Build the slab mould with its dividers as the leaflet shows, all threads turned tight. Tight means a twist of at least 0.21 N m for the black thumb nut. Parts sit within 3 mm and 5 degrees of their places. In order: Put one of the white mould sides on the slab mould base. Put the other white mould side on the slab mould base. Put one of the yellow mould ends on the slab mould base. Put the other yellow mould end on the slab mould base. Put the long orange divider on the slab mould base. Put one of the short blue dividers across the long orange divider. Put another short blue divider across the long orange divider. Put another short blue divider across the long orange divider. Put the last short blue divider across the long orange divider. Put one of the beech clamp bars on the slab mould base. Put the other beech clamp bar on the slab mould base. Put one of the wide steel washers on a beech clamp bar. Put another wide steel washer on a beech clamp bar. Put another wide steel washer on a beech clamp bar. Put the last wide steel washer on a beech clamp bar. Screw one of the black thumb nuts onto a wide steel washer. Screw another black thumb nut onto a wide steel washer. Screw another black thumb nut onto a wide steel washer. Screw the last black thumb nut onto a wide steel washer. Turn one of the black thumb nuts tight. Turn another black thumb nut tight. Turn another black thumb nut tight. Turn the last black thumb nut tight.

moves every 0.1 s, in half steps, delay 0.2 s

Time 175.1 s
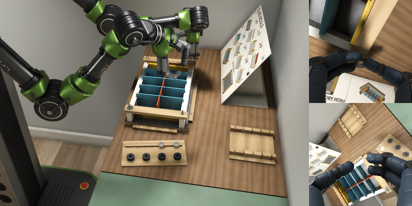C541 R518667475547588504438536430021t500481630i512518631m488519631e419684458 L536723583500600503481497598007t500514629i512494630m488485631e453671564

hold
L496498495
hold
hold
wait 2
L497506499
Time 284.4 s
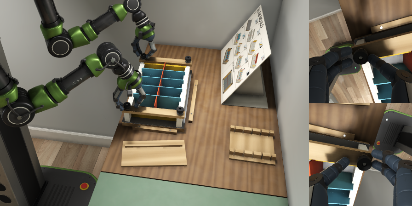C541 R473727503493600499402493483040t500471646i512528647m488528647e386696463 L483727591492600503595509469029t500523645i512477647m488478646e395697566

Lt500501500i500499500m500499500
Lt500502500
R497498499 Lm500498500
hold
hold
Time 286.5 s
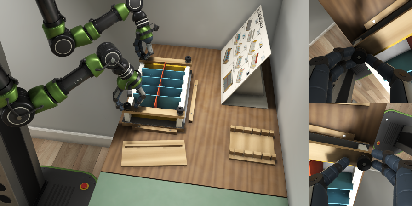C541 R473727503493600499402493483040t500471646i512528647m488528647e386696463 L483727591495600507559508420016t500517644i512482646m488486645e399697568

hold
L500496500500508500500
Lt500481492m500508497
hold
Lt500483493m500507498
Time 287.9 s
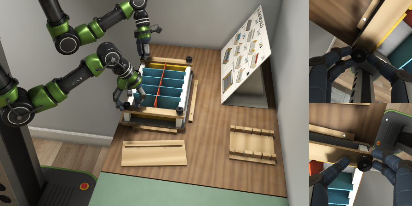C541 R473727503493600499402493483040t500471646i512528647m488528647e386696463 L484727591498600507534507406024t500521644i512476647m488484645e403696570

Lt500503501m500495501
L500498500500470500500t500504501m500495501
L503494505500426500500
L503494505500384500500m500498501
L502494504502360499500
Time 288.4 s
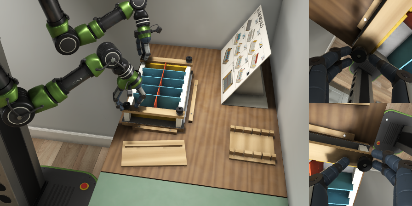C541 R473727503493600499402493483040t500471646i512528647m488528647e386696463 L484727591496600506546507412031t500524645i512475647m488477646e402696570

L500496500502350499500i500500499
L502496499501348497500
L504496498500378496500
L503496496500424496500
L501498497
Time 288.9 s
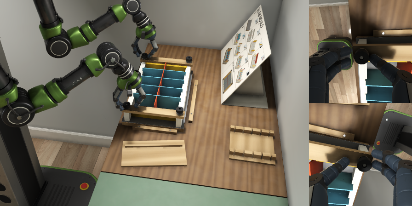C541 R473727503493600499402493483040t500471646i512528647m488528647e386696463 L484726592492600502598509481032t500525645i512475646m488476647e395697566

hold
hold
hold
R489498501t500506500i500495500m500494500 Lt500504501i500497501m500496500
R484498503t500512500i500488500m500487500
R482500504t500513500i500488500 Li500497500
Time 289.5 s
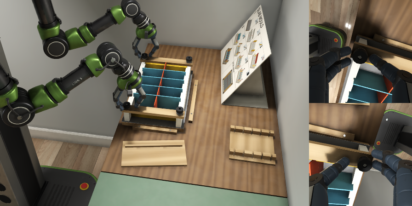C541 R473727503493600499402493483040t500471646i512528647m488528647e386696463 L485726592493600500600507504032t500525645i512475646m488476647e393697565

Rt500502499i500498499m500498499
Rt500506496i500496497m500495496
Rt500515492i500492496m500490495
Rt500521490i500486495m500484494
R496496500500504500500t500521490i500488495m500484494
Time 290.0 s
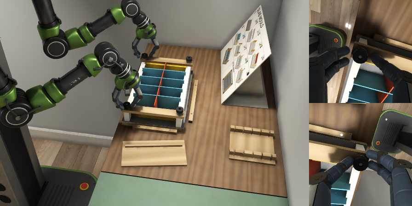C541 R471727504493600499402493483022t500480645i512518645m488519646e384696462 L485726592493600500600507504040t500529646i512472646m488472647e393697565

R496496500500522500500t500523490i500489496m500480493
R494496501500544500500m500479492
R496496502500560500500i500493497
R496496502500564500500m500478492
R499496503502548499500
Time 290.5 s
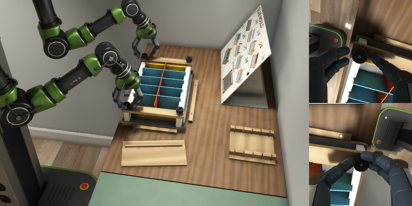C541 R471728503493600500400493496014t500482643i512508642m488519646e385696463 L485726592493600500600507504040t500529646i512472646m488472647e393697565

Rt500522490i500493497m500475490
hold
hold
hold
Rt500520491i500496499m500472488
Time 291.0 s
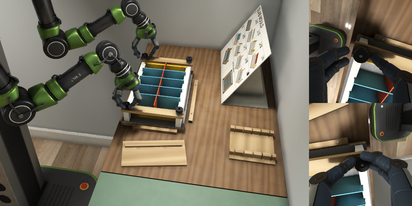C541 R471728503493600502402492520012t500485643i512507642m488521646e386696464 L485726592493600500600507504040t500529646i512472646m488472647e393697565

hold
Rt500520491i500500501m500470488
L497500504
L497502504
Rt500518492i500501501m500471488
Rt500517493i500502501m500473489
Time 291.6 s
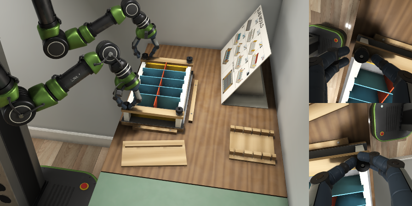C541 R471727503493600502402492521009t500486643i512503641m488521647e386696464 L485726592493600500600507504040t500529646i512472646m488472647e393697565

Rt500516493
Rt500515493i500503501
hold
Rt500509497i500502501m500483495
Rt500502499i500500501m500497499
Rt500499500i500501500m500501500
Rt500498500i500503500m500502500
Rt500497500i500504500m500503500 L498498501
Rt500494500i500511502m500504500
Rt500492501i500518504m500504499
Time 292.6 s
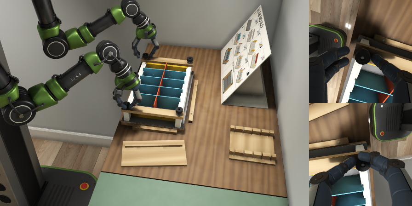C541 R471727503493600502402493521014t500483644i512505641m488524647e386696464 L485727592493600500600507504040t500529646i512472646m488472647e393697565

Ri500523505m500502499
Rt500496501i500524505m500498499
Ri500515503m500497500
R496498500500486500500i500501501
R493494499500446500500i500495500
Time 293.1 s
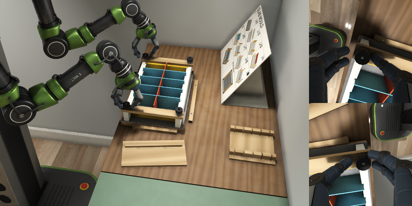C541 R471727504493600502402493521035t500475645i512528646m488527646e386696464 L485727592493600500600507504040t500529646i512472646m488472647e393697565

R493492499500422500500m500499500
R493492499499434498500
R496496500499462498500
R497498499
hold
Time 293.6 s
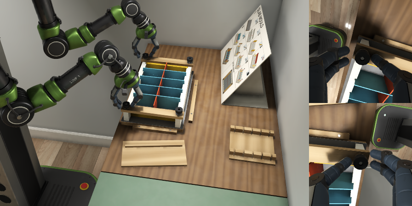C541 R470726504493600499401493487033t500475645i512525646m488525647e384696463 L485727592493600500600507504040t500529646i512472646m488472647e393697565

hold
R499502498t500502500i500498500m500497500
R499504498t500509500i500490500m500490500
Rt500506499i500496499m500495499
Rt500501500i500498500m500498500
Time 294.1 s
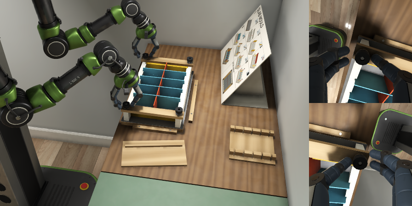C541 R470727504493600499402493484028t500477645i512523646m488522647e384696462 L485727592493600500600507504040t500529646i512472646m488472647e393697565

Ri500495500m500499500
R497500499500504500500i500496500m500501500
R497500499500520500500i500496500
R498498501500536500500t500506499i500497499m500495499
R498498501500550500500t500516494i500490496m500487496
R500498500500552500500t500525488i500483492m500480492
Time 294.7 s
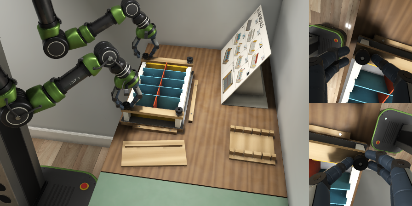C541 R470727504493600499401493489022t500478645i512516646m488520646e385696463 L485727592493600500600507504040t500529646i512472646m488472647e393697565

R498498501502540499500t500524488i500484493m500478491
Rt500523489m500477491
Ri500486494m500476490
hold
hold
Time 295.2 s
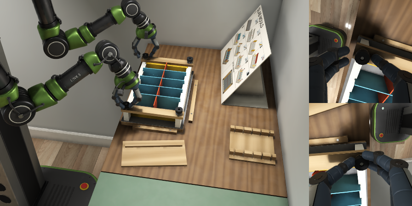C541 R470727504493600502402493516015t500483643i512511644m488519646e386696464 L485727592493600500600507504040t500529646i512472646m488472647e393697565

Rt500517493i500490496m500482493
Rt500506498i500496499m500494498
R499496503500500500500t500499500i500501500m500501500
Rt500498500i500502500m500502500
Rt500497500i500503500m500503500
Rt500497500i500504500m500503500
Rm500503500
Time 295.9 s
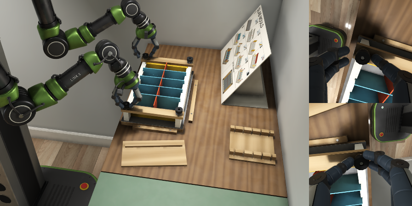C541 R470727504493600502402492516020t500480644i512514645m488521647e386696464 L485727592493600500600507504040t500529646i512472646m488472647e393697565

Rt500500499
Rt500501500
hold
R498500496500502500500
R496496495500510500500t500499500i500503500
R495494494500518500500t500497501i500505501
R496494495500518500500i500506501
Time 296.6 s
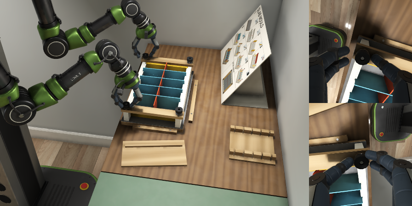C541 R470727505493600502402493517024t500479644i512517645m488524647e386696464 L485727592493600500600507504040t500529646i512472646m488472647e393697565

R496496495t500497501i500505501
Rt500498501
Ri500502501
hold
Rt500499500
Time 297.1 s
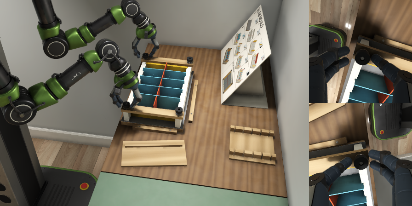C541 R470726504493600502403492525032t500475646i512524647m488524647e386696464 L485727592493600500600507504040t500529646i512472646m488472647e393697565

R497500499t500505500i500495500m500495500
R497502499
Rt500505500i500495500m500495500
R497502499t500505500i500495500m500495500
Rt500501500i500495500m500499500
Rt500505498i500497499m500496498
R499500498500510500500t500514494i500491497m500488496
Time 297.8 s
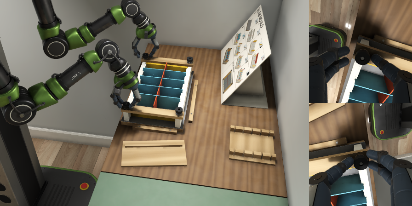C541 R470727504493600502403492525022t500480646i512518647m488520647e386696464 L485727592493600500600507504040t500529646i512472646m488472647e393697565

R500500500500528500500t500523489i500485493m500481492
R500500500500544500500t500525488i500484493m500478492
R499498503500554500500t500524488m500476490
R499498503499548498500t500523489m500475490
Ri500490496m500474490
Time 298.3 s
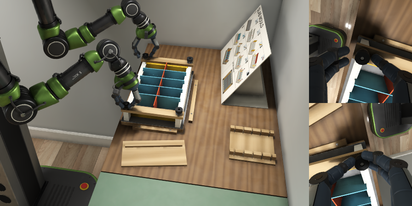C541 R470727504493600503407492536014t500484644i512510644m488521646e387695465 L485727592493600500600507504040t500529646i512472646m488472647e393697565

Rt500521490i500492496m500474489
hold
Rt500519491i500493497
hold
Rt500514494i500495498m500481493
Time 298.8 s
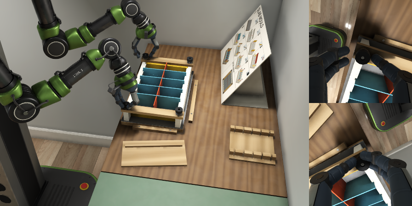C541 R470727504494600504416493554013t500485643i512508643m488521647e389695467 L485727592493600500600507504040t500529646i512472646m488472647e393697565

Rt500505498i500498499m500493498
Rt500499500i500501500m500501500
Rt500498500i500502500m500502500
Rt500497500i500503500m500503500
Rt500496500i500504500m500504500
Rt500491501i500515502m500506500
Ri500519503m500503500
Rt500494502i500519503m500500499
Ri500510502m500498500
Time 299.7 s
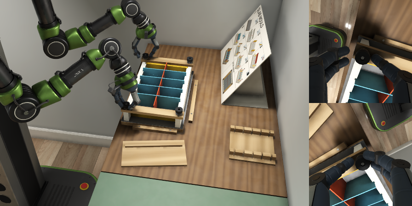C541 R470727504494600504416493554030t500476644i512520645m488528647e389695467 L485727592493600500600507504040t500529646i512472646m488472647e393697565

Ri500501501
R496498497500496500500t500499500i500497500
R494498496500490500500
R494488496
R496476497
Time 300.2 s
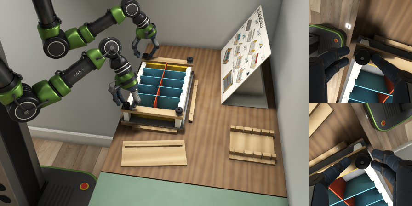C541 R470727504494600504415493553036t500473645i512527647m488526647e389695467 L485727592493600500600507504040t500529646i512472646m488472647e393697565

R496460497
R499454498
R499462498
hold
hold
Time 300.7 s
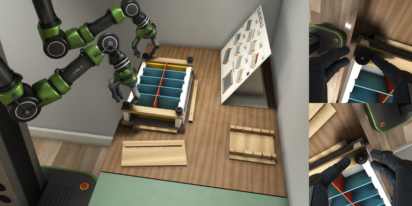C541 R470721504494600504414493551036t500473645i512527647m488526647e390694467 L485727592493600500600507504040t500529646i512472646m488472647e393697565

hold
hold
L504500498t500495500i500504500m500505500
L509502500t500487500i500512500m500513500
hold
Lt500494500i500510500m500506500
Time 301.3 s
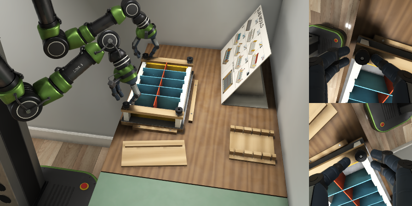C541 R470720504494600504414493551036t500473645i512527647m488526647e390694468 L485727592493600500600507504036t500527646i512474646m488474647e393697565

Lt500500499m500505499
Lt500494498i500503499m500505498
Lt500486495i500508497m500510497
L499498498500504500500t500481492i500512495m500513495
L499498498500522500500m500513495
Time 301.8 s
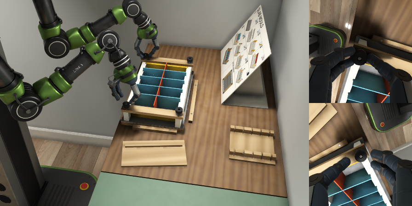C541 R470720504494600504414493551036t500473645i512527647m488526647e390694468 L486727592493600500600507504019t500519646i512482647m488482647e394697566

L499498498500542500500t500482493i500513495m500514495
L498498501500558500500t500481492i500514494m500515494
L500496500500562500500i500515494m500516494
L498496501502546499500
L499496503501528497500
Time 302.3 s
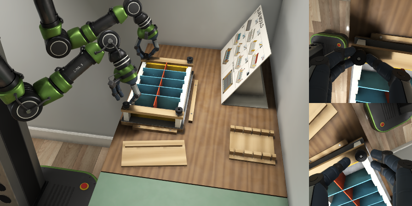C541 R470720504494600504414493551036t500473645i512527647m488526647e390694468 L486727592493600502597508478016t500516645i512483646m488483646e396697566

Lm500514494
hold
L500498504500502500500
hold
L500496504501516502500
L502496504500542500500
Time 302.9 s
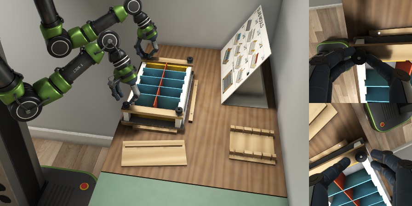C541 R470720504494600504414493551036t500473645i512527647m488526647e390694468 L486727592494600502594507467016t500516645i512482646m488484646e396697567

L503496505500552500500
L503496505502542499500
hold
hold
Li500517493m500514495
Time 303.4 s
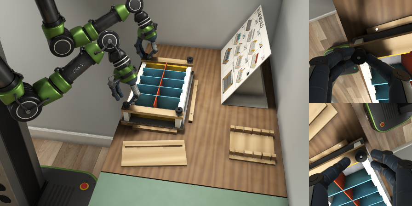C541 R470720504494600504414493551036t500473645i512527647m488526647e390694468 L486727591494600504584507447016t500516645i512482646m488484646e399697568

hold
L503496507500508500500
L503498507500530500500
L503498507500552500500
L503496507501550497500
Lt500481492i500516495
